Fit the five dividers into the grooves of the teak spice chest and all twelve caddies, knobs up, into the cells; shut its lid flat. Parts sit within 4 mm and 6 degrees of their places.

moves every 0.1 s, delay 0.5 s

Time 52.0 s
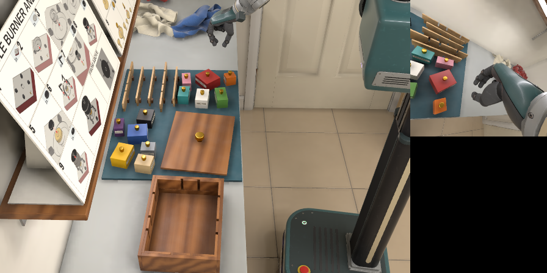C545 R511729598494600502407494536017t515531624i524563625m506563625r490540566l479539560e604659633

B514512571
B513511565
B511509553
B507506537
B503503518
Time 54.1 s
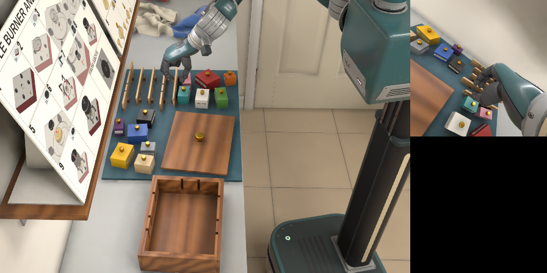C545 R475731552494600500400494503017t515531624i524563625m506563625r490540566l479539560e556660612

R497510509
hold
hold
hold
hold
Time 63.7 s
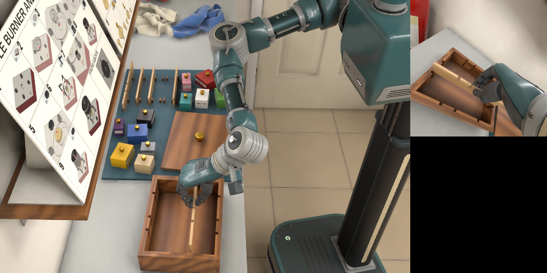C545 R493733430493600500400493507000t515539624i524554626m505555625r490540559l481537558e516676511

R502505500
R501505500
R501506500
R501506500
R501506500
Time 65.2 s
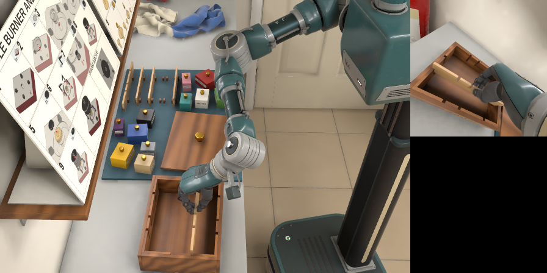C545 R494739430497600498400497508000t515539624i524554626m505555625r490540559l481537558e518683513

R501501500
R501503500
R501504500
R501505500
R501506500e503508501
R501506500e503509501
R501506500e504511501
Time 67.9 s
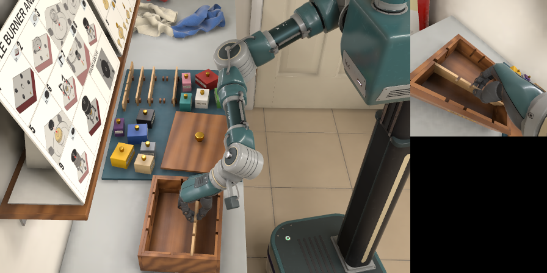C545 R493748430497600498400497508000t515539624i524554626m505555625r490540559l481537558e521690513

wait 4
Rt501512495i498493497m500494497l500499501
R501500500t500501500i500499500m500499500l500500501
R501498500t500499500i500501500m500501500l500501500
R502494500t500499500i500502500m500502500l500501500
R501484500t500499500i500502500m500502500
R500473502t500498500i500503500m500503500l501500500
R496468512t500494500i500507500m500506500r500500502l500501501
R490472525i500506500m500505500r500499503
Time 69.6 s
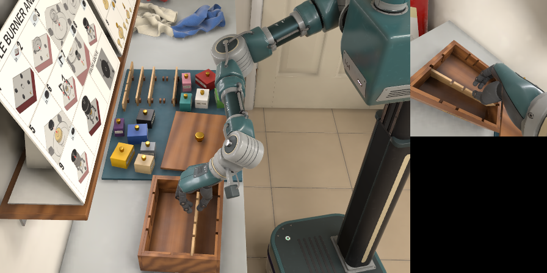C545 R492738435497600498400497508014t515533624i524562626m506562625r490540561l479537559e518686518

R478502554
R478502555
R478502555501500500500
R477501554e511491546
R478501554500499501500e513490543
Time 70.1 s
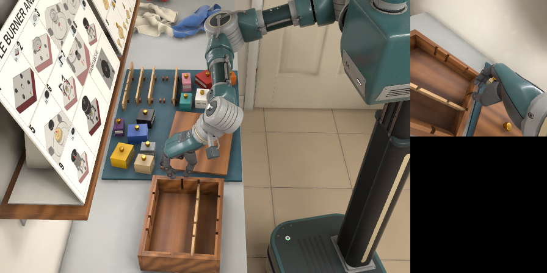C545 R482736459497600498400497507017t515531624i524563626m507563625r490540565l479538560e515684539

R478501554500499501500e515489542
R478502555
R477502555
R478502555501499501500
R478502554
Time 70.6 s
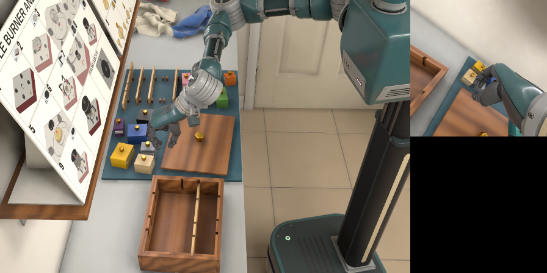C545 R470737487496600498400496506017t515531624i524563626m507563625r490540566l479539559e518681564

R478501554e517491526
R478501554e516490523
R478501554e515491520
R478502554500499501500e514494517
R478501555e512495514
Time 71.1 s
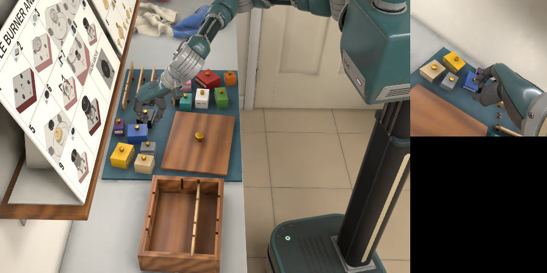C545 R457739517495600499400495504017t515531624i524563626m507563625r490540566l479539559e529676587

R478501555e509496510
R479501554e507498507
R480502551e502497503
R482504545
R486507534501499501500
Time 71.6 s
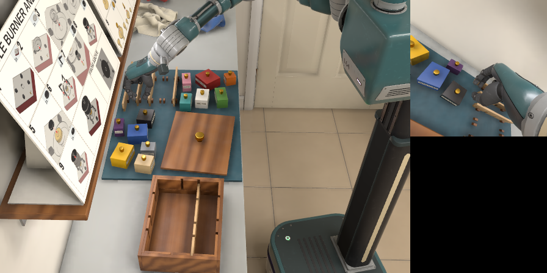C545 R445740545494600499400494503017t515531624i524563626m507563625r490540566l479539559e536672596

R492511523
R497508511
hold
hold
hold
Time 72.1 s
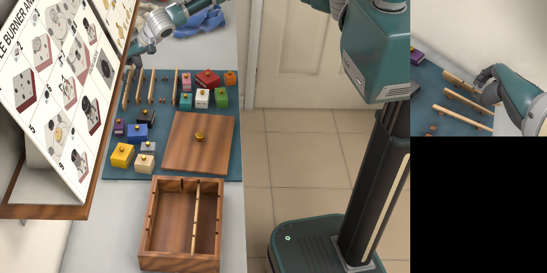C545 R435742570494600499400494502017t515531624i524563626m507563625r490540566l479539559e538671598

hold
hold
hold
R502499498
hold
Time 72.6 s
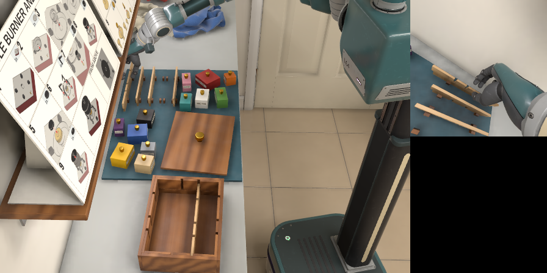C545 R434744573493600500400493502017t515531624i524563626m507563625r490540566l479539559e538672597

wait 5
R501504498t500505500i500494500m500495500
R501509497
R501513498500501501500t500505500i500493500m500495500
R501511499t500505500i500493499m500494500
Rt500504500i500493500m500495500
R502501499i500497500m500494500
Rt501506498i499496498m499498498
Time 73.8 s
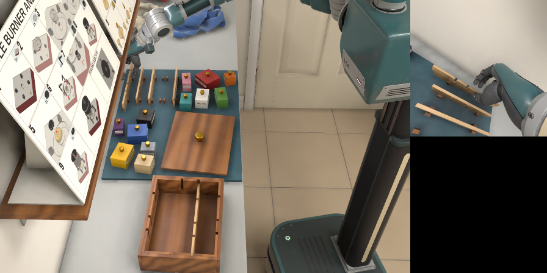C545 R434745572493600500400493502013t515533624i524561626m507560625r490540566l479539559e537673597

Rt502516494i497492496m499494496r500500497l500500498
Rt503525489i496488494m499490494
Rt503525489i496487494m499489494l501500497
Rt503525489i497485494m499488494r500500497l501501497
Rt503524490
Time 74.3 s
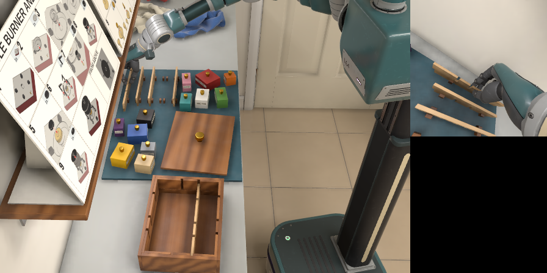C545 R434749572492600499400492503003t515536625i525554627m507554626r490540566l479539559e537674596

Rr499500497l500500498
Rr499500497l500500498
hold
Rt503525489l502499502
hold
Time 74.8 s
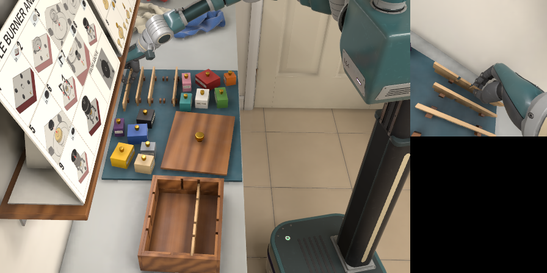C545 R434749572492600500400492503000t515539624i524554626m507554625r491540562l479540556e537674596

hold
Rl501499502
Rl501498502
hold
hold
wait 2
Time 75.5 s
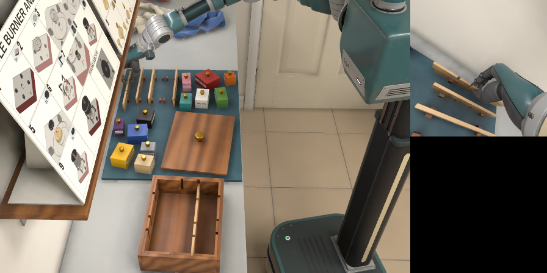C545 R434749572492600500400492503000t515539624i525554626m507554625r490540559l480538556e537674596

hold
R502496499
R502492499
R502485499
R502479498
R504475492
R507473482
R512475467
R516479454e496493498
R519486445
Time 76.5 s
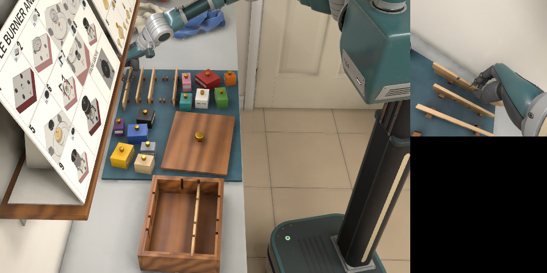C545 R434746572492600500400492503000t515539624i525553626m507554625r490540559l480537557e538673598

R520492443
R521497443500501499500
R521497442
R521497442e484504481
R521497442e482503478
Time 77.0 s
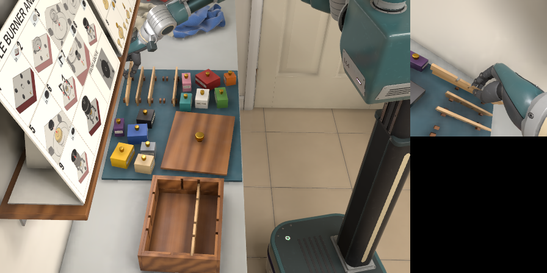C545 R439734558492600500400492503000t515539624i525553626m507554625r490540559l480537557e538669598

R521497442e481504475
R521497442500501500500e481506472
R521497442e481506469
R521497442e481508465
R521498442e482507464
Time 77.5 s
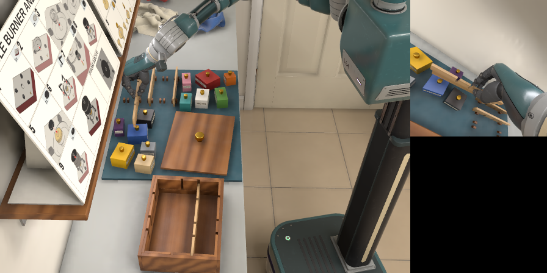C545 R449733529493600500400493504000t515539624i525553626m507554625r490540559l480537557e531671590

R521497443e482506459
R521497443500501500500e484505457
R521497442e486506454
R522498442e488506451
R521497442e491506450
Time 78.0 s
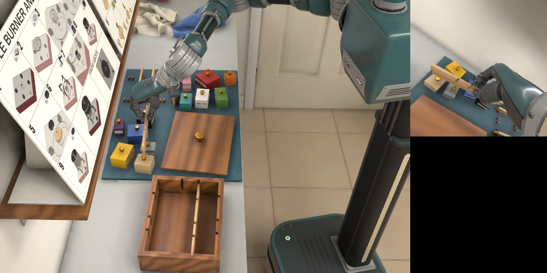C545 R458732503493600500400493505000t515539624i525553626m507554625r490540559l480537557e523674577

R521497443e494505448
R521497443500501500500e497503446
R521497443e500502445
R521497443e503500445
R520499447
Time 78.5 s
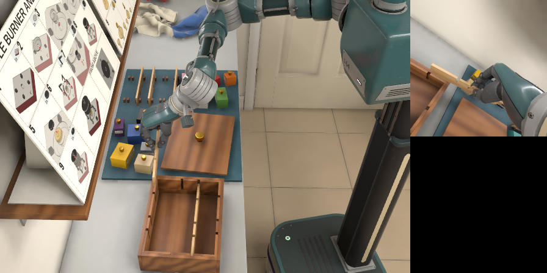C545 R468731475493600500400493506000t515539624i525553626m507554625r490540559l480537557e515677555

R517501454
R513506467
R508509479
R504507491
hold
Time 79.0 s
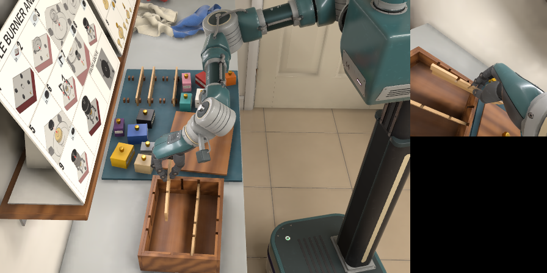C545 R478729443494600500400494507000t515539624i525553626m507554625r490540559l480537557e514678523

hold
hold
hold
R501500500
R501500501
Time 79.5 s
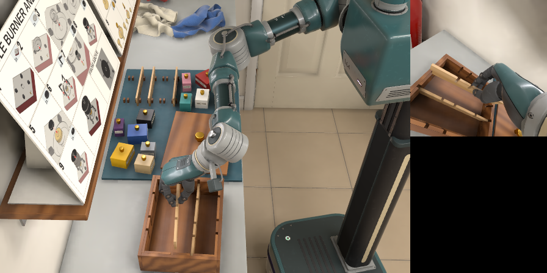C545 R483732431493600500400493507000t515539624i525553626m507554625r490540559l480537557e517680513

hold
hold
hold
hold
hold
hold
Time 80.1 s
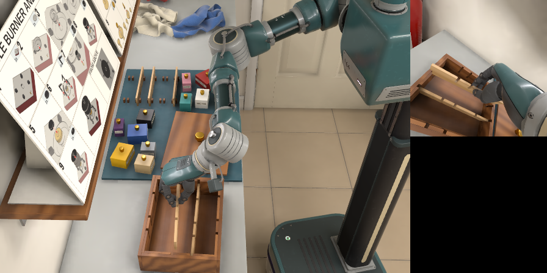C545 R483732431493600500400493507000t515539624i525553626m507554625r490540559l480537557e517680514

R501501499500502499500
R500503499501506498500
R500504499502507498500
R500504500
R501503500
R501504501
R501505500
R501506500
R501506500
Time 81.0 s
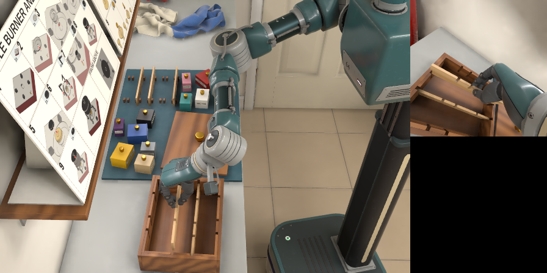C545 R482734431496600501401496513000t515539624i525553626m507554625r490540559l480537557e518681511

R501506500
R501506500
R501505500
R502503500
hold
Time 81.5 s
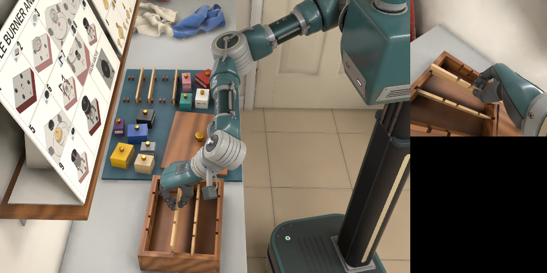C545 R482736431496600502401496513000t515539624i525553626m507554625r490540559l480537557e519683510

R501500500
R500500500
hold
R501500500
hold
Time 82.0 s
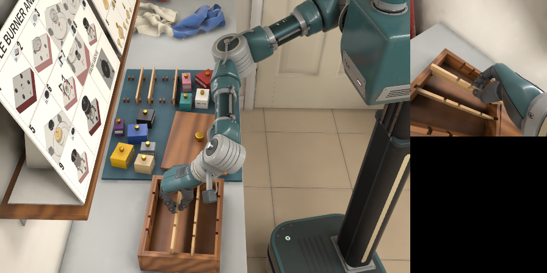C545 R482739431496600502401496513000t515539624i525553626m507554625r490540559l480537557e519684510

R501500500e499496499
R501501500
R501502500
R502505500
R501506500
R501506500
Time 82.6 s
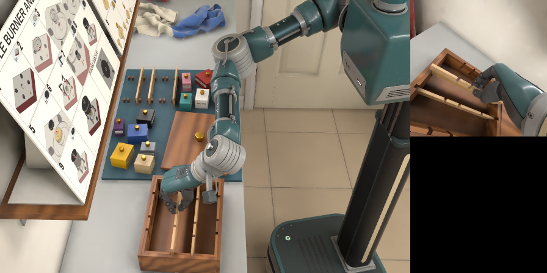C545 R482739431496600502401496513000t515539624i525553626m507554625r490540559l480537557e519684510

R501505500
R501505500
R501506500
R501505500
R502504501
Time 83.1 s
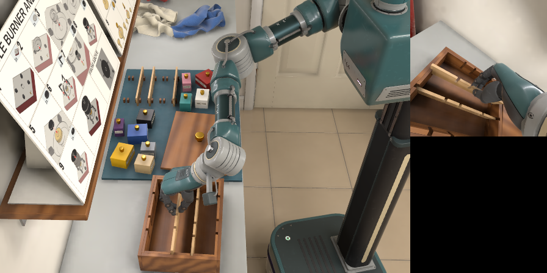C545 R482741431496600502401496513000t515539624i525553626m507554625r490540559l480537557e519684510

hold
R501501500
R501501498
R501501499
R501500501
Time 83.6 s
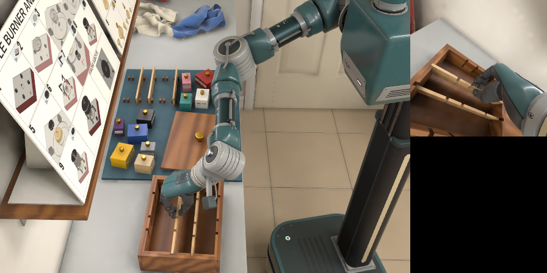C545 R482744431496600502401496513000t515539624i525553626m507554625r490540559l480537557e520686510

R501500500
R501501499
R501502499
R502504500
R502505500
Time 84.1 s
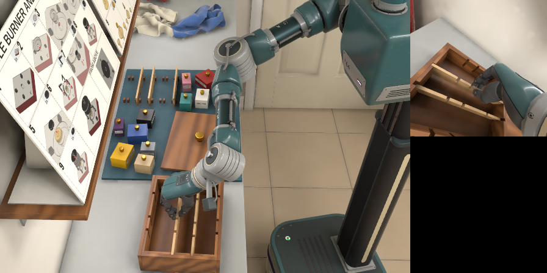C545 R482745431496600502401496513000t515539624i525553626m507554625r490540559l480537557e520686510

R501506500
R501506500
R501505500
R501503500
hold
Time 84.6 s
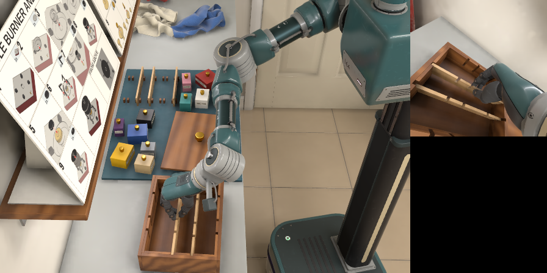C545 R482746431496600502401496513000t515539624i525553626m507555625r490540559l480537557e520687509

hold
hold
hold
hold
Rt502513495i498493497m499494497l500499501
